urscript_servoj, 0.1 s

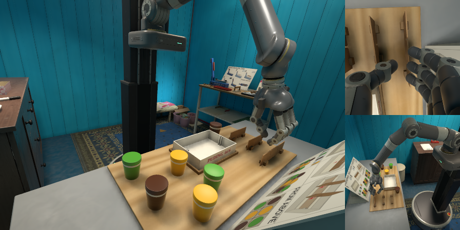R joints -9 67 -14 79 38 40 -37, 725 59 105, 14 22 -97, 98 -17 10, 16, tips 0 -21 176, 30 19 178, 0 19 178, -30 19 178. Torso joints 924. Base. Camera 880 -559 341, -70 63 -34, 65 76 8
servoj([-0.1630, 1.1765, -0.2518, 1.3782, 0.6672, 0.7019, -0.6499])
rq_move(228)
set_thumb([0.000, -0.021, 0.176])
set_index([0.030, 0.019, 0.178])
set_middle([0.000, 0.019, 0.178])
set_ring([-0.030, 0.019, 0.178])
set_torso([0.924])
set_base([0.000, 0.000, 0.0000])

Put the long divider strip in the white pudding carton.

servoj([-0.1969, 1.2310, -0.2674, 1.2864, 0.5997, 0.7467, -0.6547])
rq_move(227)
set_thumb([0.000, -0.021, 0.175])
